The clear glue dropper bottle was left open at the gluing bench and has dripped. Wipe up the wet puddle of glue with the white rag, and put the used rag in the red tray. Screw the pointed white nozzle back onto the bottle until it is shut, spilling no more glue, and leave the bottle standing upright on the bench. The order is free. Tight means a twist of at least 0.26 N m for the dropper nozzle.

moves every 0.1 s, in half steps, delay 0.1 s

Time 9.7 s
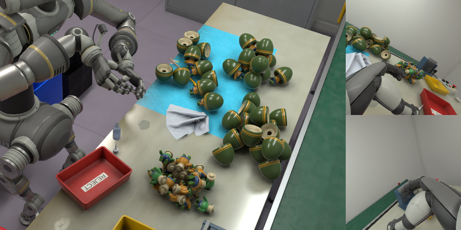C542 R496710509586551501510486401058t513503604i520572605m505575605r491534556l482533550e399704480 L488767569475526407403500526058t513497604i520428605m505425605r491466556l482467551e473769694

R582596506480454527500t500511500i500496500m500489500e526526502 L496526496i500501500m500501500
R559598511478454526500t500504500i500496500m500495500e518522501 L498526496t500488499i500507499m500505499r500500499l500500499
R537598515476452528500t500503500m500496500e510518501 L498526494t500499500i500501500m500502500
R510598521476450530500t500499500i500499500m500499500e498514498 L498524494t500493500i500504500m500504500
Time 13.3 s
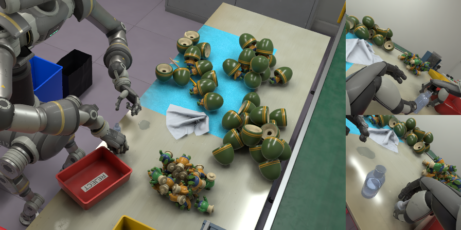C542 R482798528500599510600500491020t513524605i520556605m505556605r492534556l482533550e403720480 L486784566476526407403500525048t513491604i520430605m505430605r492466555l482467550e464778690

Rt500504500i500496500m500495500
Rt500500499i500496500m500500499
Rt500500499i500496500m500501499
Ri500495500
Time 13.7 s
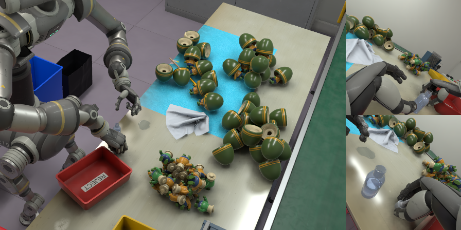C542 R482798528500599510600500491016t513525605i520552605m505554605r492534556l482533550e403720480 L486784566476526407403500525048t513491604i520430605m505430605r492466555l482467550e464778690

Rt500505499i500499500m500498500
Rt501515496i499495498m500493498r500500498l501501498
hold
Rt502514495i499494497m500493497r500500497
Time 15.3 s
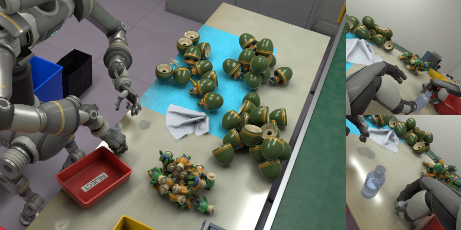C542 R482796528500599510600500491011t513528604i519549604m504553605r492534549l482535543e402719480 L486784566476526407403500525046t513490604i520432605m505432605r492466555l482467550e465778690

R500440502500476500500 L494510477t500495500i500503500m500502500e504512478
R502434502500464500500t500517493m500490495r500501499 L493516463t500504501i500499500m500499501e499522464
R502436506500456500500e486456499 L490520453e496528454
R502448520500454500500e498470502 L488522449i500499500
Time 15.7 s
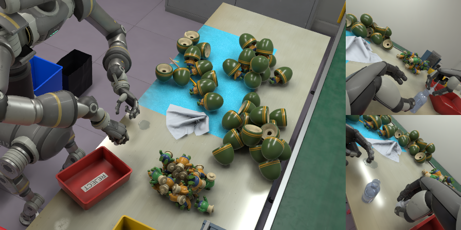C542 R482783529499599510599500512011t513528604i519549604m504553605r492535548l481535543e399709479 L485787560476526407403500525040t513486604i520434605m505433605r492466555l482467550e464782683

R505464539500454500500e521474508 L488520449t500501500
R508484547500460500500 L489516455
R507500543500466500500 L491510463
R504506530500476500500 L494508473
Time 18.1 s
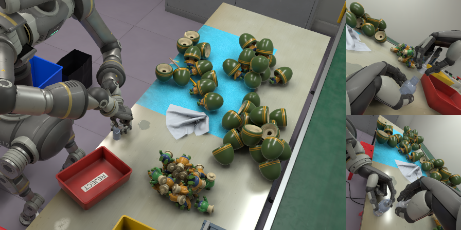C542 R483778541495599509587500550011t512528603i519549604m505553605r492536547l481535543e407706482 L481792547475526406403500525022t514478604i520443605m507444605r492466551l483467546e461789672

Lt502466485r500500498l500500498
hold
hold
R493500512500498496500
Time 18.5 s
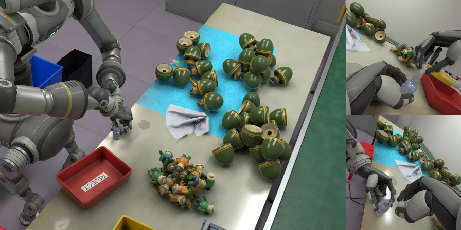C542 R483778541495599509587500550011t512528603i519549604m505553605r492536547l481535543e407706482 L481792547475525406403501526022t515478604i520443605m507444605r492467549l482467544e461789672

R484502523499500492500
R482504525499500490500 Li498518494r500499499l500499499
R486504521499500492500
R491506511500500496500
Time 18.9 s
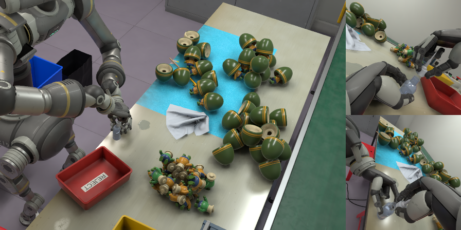C542 R481779545501600508586495550011t512528603i519549604m505553605r492536547l481535543e406708481 L481792547475525406403501526022t515478604i521444605m507444605r492466548l482467544e461789672

R498508504
R500508500
R502508500e506498502 Lt502467486i496517495m497518493r499499499l500499500
R502508500
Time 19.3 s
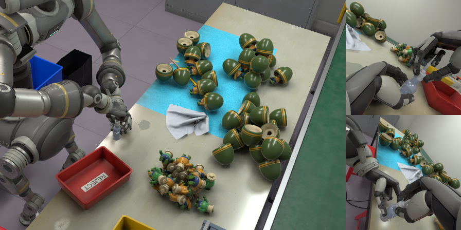C542 R480780546502600508587495550011t512528603i519549604m505553605r492536547l481535543e406709481 L481792547475525406403500525022t515478604i522444605m508444605r492466548l482466543e461789672

R500506500
Rt501519493m500487494 Lt502469487i497516495m498517493r500499499
R500506498t502522491i499491497m500486493 Lt502470488i497515495
Rt502525489i499490496m500485492 Lt501472489i498514495m498515494
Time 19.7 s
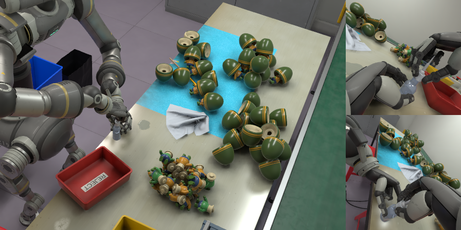C542 R480781546502600508586494550011t512528603i519549604m505553604r492536547l481535543e406708481 L481792547476525406403501525022t514478605i520444606m507444605r491465547l482465543e461789672

Lt501473490i498514496
Li498513496
R500504500
R500504502
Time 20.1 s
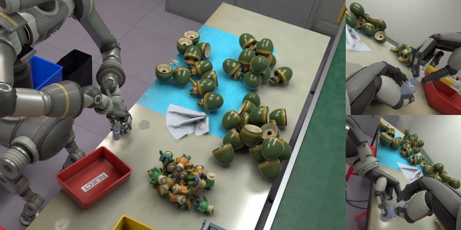C542 R480781546502600508586494550010t512528603i520548604m506553604r492536547l481535543e406708481 L481792547476525406403501525022t514478605i520444605m506444606r491464547l482465543e461789672

R500504502
R500504502 Lt501471489i498515495m499516494
hold
R500506498t504525489i498492497 Lt502470488
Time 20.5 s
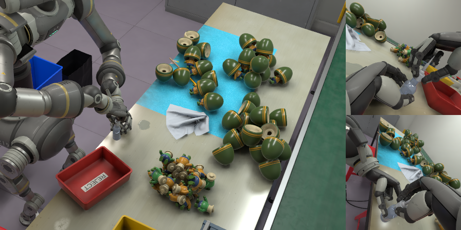C542 R480781546502600508587495550010t511528603i520547604m506553604r492536547l481535543e407708481 L481792547476525406403501525022t514478605i521444605m506444606r491464547l482465543e461789672

hold
hold
Lt501471489
hold
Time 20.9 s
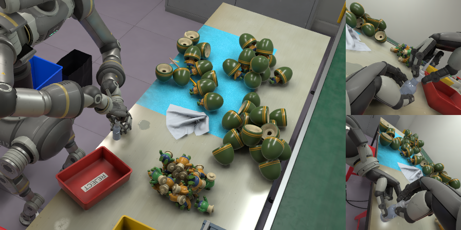C542 R480781546502600508586494550010t512528603i520547604m506553604r492536547l481535543e406708481 L481792547476525406403501525022t514478605i521444605m506444606r491464547l482465543e461789672

Lt501472490i497514496m498515494
R500504500
R498502500
hold
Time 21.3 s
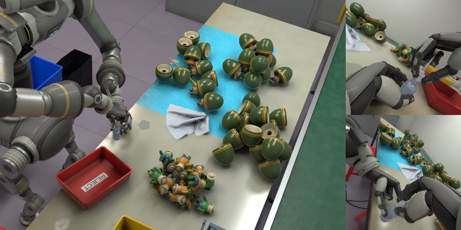C542 R480781546502600508586494550010t512528603i520547604m506553604r492536547l481535543e406708481 L481792547476525406403501525022t514478605i520444606m505444606r491464547l482465543e461789672

Lt502473490i498513496
R500502500t503518494i498495499m499488495 Lt501474491m500514495
Rt502517494i498496498
Ri498495498
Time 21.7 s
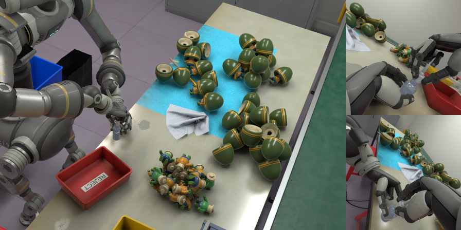C542 R480781546502600508586495550011t513528604i520549605m505553604r492536547l481535543e406709481 L481792547476525406403501525022t514479605i520444606m505444606r491464547l482465543e461789672

hold
R500504500
Lt501475492i499512497m499513495
hold
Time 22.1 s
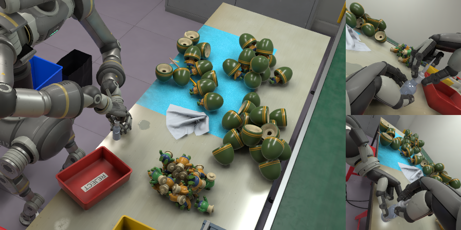C542 R480781546502600508586495550011t513528604i519549604m505553604r492536547l481535543e406709481 L481792547476525406403501525022t514479605i520444606m506444606r491464547l482465543e461789672

hold
R502504500 Lt501476492
R502508498 Lt501477493i498511497
R502508498 Lt500479494i498510497m499512496
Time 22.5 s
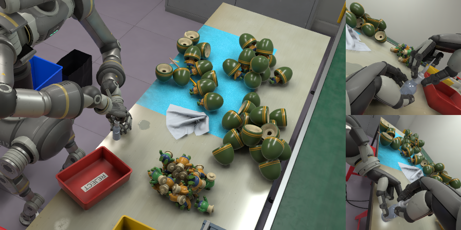C542 R480782546502600508586495550011t513528604i519549604m505553604r492536547l481535543e407709481 L481792547476525406403501525022t514479605i521444606m506444606r491464547l482465543e461789672

R502508500500504500500
R502506500500526500500 Lm499511496
R502504500500552500500t500519493i499493498
R502504500500572500500t501522491i499492497m499487494 Lt500479494
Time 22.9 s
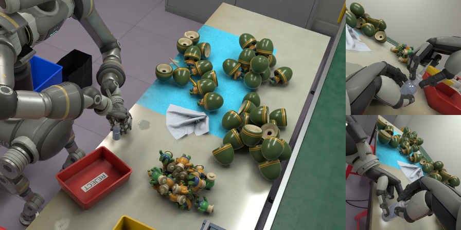C542 R480783546502600508592495539011t513527604i519549604m505553604r492536547l481535543e406714481 L481792547476525406403501525022t514479605i521444606m506444606r491464547l482465543e461789672

R504502500500584500500t502524490i499491497m499486493e529544508 Lt500480494
R504502500500590498500t502525489i498491496m500485492
R504502500500590498500t502526489i498490496m500484492
R504502500500588500500e577528536 Lt500479494
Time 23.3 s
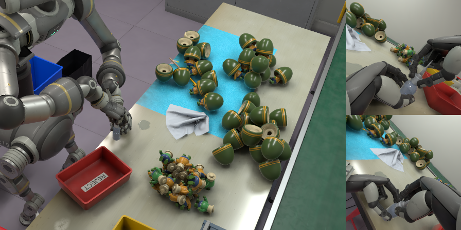C542 R480783547506600505598495480010t513528604i519548604m506553604r492536547l481535543e415723484 L481792547476525406403501525022t514479605i521444606m505444606r491464547l482465543e461789672

R504502500498588500500 Lt500478493m499512496
R504502498498590500500
R502504498500590500500e582506554
R502502498500588500500e584472559
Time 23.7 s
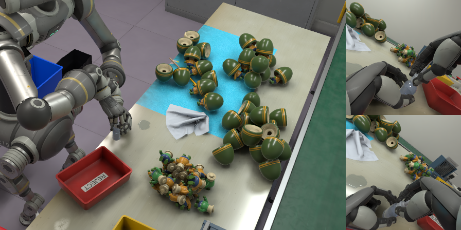C542 R481783547508600501566495425009t513528604i520547604m503553604r492536547l481535543e432727493 L481792547476525406403501525022t514479605i521444606m505444606r491464547l482465543e461789672

R502502498498586502500e576454558
R502502498498578502500e562454553
R500502498498568500500e547456546
R500502498500556500500t500518493i499495498m502487494e533460537
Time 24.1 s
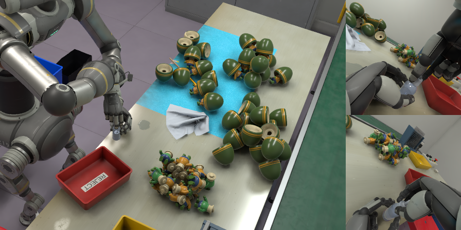C542 R481783546507600495513495401009t513529604i520547604m503553604r492536547l481535543e445718504 L481792547476525406403501525022t514479605i521444606m505444606r491464547l482465543e461789672

R500502498500544500500i499494498e524464530
R500502500500530502500t500517493i499495498e516474521
R502502500500520502500m500487494
R502502500500510500500i498494498e506494506 Lt500479493
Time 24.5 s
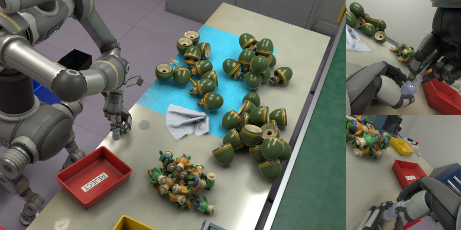C542 R481783546505600493484494402010t512528604i520548604m506554604r492536547l481535543e449712509 L481792547475525406403501526022t514479605i521444606m505444606r491464547l482465543e461789672

Rt501521492i498493497m499486493e502494502
R500502500t502523491i498492497m498484493
Rt503526489i498490496m498483492 Lt501477493i498511497m499512495
Rt502520492i499493497m499487494 Lt501471490i497513496m499515494
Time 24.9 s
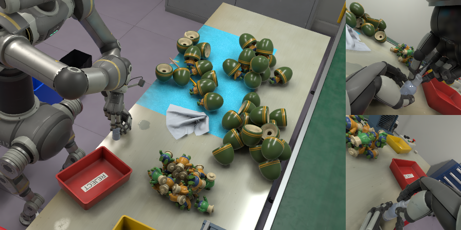C542 R481783546505600493481494402010t512528604i520548604m505554605r492536547l481535543e449711509 L481792547475525406403501526023t514479605i521444606m505444606r491464547l482465543e461789672

Rt501506498i500498499m501495498e502494502 Lt503464485i497517494m499518491
Rt500499500i500501500m502500500 Lt503463484m499519491
Rt500499500m501501500e502490504 Li497518494
R500502500502494500500t499499500i499501500 Lt503464483i497518493
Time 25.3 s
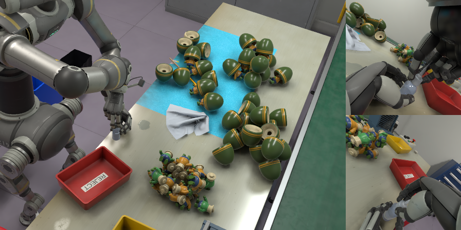C542 R481783546505600493481494402013t512527604i520549605m506555605r492536547l481535543e449710510 L481792547475525406403501526022t514479605i521445606m505445606r491464547l482465543e461789672

R500500500506472496500m500501500
R500502498510448495500t500497500i500503500m500503500 Lt503464484
R498500498509430493500t500495500i500504500m501504500
R498500500507420490500t500495500i500504500 Lt502465484i497517494
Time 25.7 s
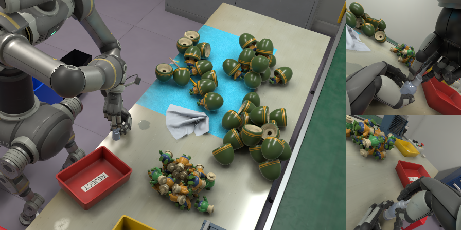C542 R481783546509600500507499400017t512525604i520552605m506557605r492536547l481535543e444707504 L481792547475525406403501526022t514479605i521445605m505445606r491464547l482465543e461789672

R498498500505416490500i500504500m500501500r500500501l500500501e447474454 Lt502466485i497516494m500517492
R498500498505416492500i500503500m499499500r500498505l501498504 Lt502467486
R498500498507416492500m499498500r500499504l500499503 Lt502468487i497515495m499516493
R498500498509414493500t501500500i500502500r500498504l501498504e405514433
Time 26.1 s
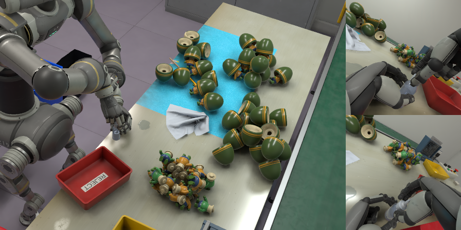C542 R481783546512599510564500423024t512521604i520556605m506559605r492535549l482534545e431703494 L481792547475525406403501526022t514479605i521445605m507445606r491464547l482465543e461789672

R500500498508414495500r500499504l500499503e391542429 Lt501469488i497514495
R500500494508416495500r500499504l500499503e394542444
R502500494510416497500r500500503
R502500496510420499500 Lt501468487i498515495
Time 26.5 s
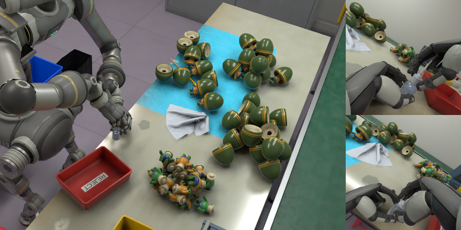C542 R480783546505597522597500475025t512521604i520558605m506558605r492533554l482533549e411708483 L481792547475525406403501526022t514479605i519444605m505445606r491464547l482465543e461789672

R504500496508442499500l501500501 Lt501467486i498516494m500517492
R504498496506468500500 Lt502466485
R502500498504480500500 Li498517494m499518492
R502500500502484500500
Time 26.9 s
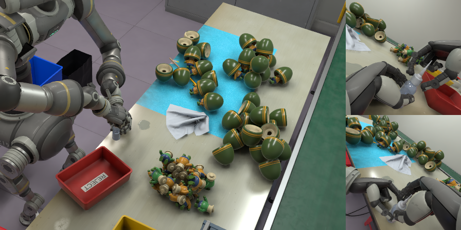C542 R480782546496596527599500512025t513521604i520558605m506558605r492534555l482533550e409701483 L481792547475525406403501526022t514479605i519445605m507445606r491464547l482465543e461789671

R502502498502484502500
R502502498502482502500
R502502500502482500500 Lt501465484
R502500500502484500500e524460522
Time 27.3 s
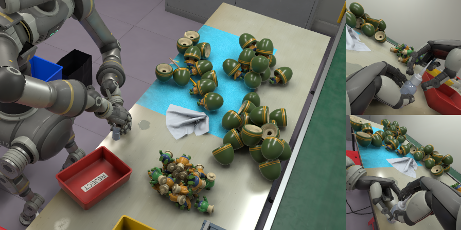C542 R480782546493596528597500525025t513521604i520558605m506558605r492534555l483533550e414694486 L481792547476525406403501526022t514479605i520445605m505445606r491464547l482465543e461789671

R502500498502484502500e517472515
R504502500502484500500e506502502
R504504506502486500500e487544481
R502502504502488500500e467576465
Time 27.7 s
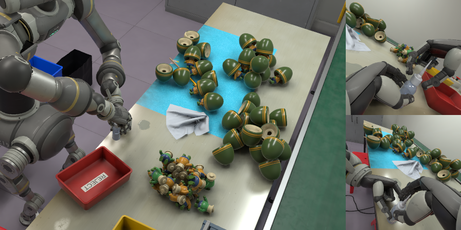C542 R481782546489595528593500536025t513521604i520558605m506558605r492534555l483533550e415694487 L481792547476525406403501526022t514479605i519445605m505445606r491464547l482465543e461789671

R500500500502488500500e459592465
R501500508502486500500e462608471
R501500508502486500500e463622481
R501500488500492500500e459614489
